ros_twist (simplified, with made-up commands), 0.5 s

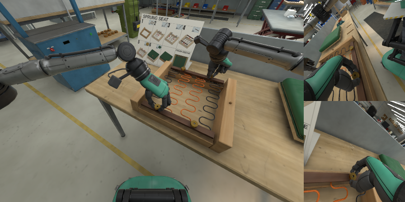R 634 -319 83, 2 -3 -100, 53 -85 3, 17, tips 12 31 124, 23 62 125, 6 63 124, -10 42 56, -22 42 51. L 423 -21 84, -1 -3 -100, 35 94 -3, 16, tips 16 -31 124, 23 -61 125, 5 -63 125, -10 -42 56, -22 -42 51. Base. Head 0 38. Camera 176 0 414, 64 0 -77, 0 -100 0

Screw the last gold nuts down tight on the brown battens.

right_twist: {linear: {x: 0.000, y: -0.001, z: 0.000}, angular: {x: -0.01, y: 0.00, z: -0.72}}
right_gripper: {position: 0.002}
right_thumb: {thumb_x: 0.004, thumb_y: 0.001, thumb_z: -0.002}
right_index: {index_x: 0.000, index_y: 0.000, index_z: 0.000}
right_middle: {middle_x: 0.000, middle_y: 0.000, middle_z: 0.000}
right_ring: {ring_x: 0.000, ring_y: 0.000, ring_z: 0.000}
right_little: {little_x: 0.000, little_y: 0.000, little_z: 0.000}
left_twist: {linear: {x: 0.001, y: -0.002, z: 0.001}, angular: {x: -0.02, y: 0.02, z: -0.73}}
left_gripper: {position: 0.002}
left_thumb: {thumb_x: 0.000, thumb_y: 0.000, thumb_z: 0.000}
left_index: {index_x: 0.000, index_y: 0.000, index_z: 0.000}
left_middle: {middle_x: 0.000, middle_y: 0.000, middle_z: 0.000}
left_ring: {ring_x: 0.001, ring_y: -0.003, ring_z: -0.001}
left_little: {little_x: 0.000, little_y: 0.000, little_z: 0.000}
cmd_vel: {linear: {x: 0.000, y: 0.000}, angular: {z: 0.000}}
head: {pan: 0.00, tilt: 0.00}
